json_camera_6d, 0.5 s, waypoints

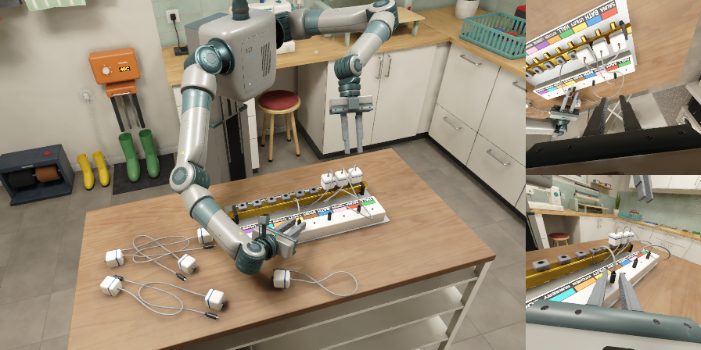R 111 156 1213, 56 -24 79, 82 31 -48, 25. L 289 -81 1212, 8 100 5, 100 -8 0, 29. Base. Camera 949, -5 -79 -62
{"right": {"position": [0.111, 0.156, 1.213], "rotation": [0.126, -0.921, -0.369, 0.821, 0.306, -0.482], "gripper": 0.025}, "left": {"position": [0.289, -0.081, 1.212], "rotation": [-0.005, -0.048, 0.999, 0.997, -0.077, 0.001], "gripper": 0.029}, "base": [0.000, 0.000, 0.000]}

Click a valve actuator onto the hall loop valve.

{"right": {"position": [0.094, 0.166, 1.187], "rotation": [0.158, -0.918, -0.363, 0.823, 0.326, -0.466], "gripper": 0.026}, "left": {"position": [0.289, -0.080, 1.212], "rotation": [-0.005, -0.049, 0.999, 0.997, -0.077, 0.001], "gripper": 0.029}, "base": [0.000, 0.000, 0.000]}
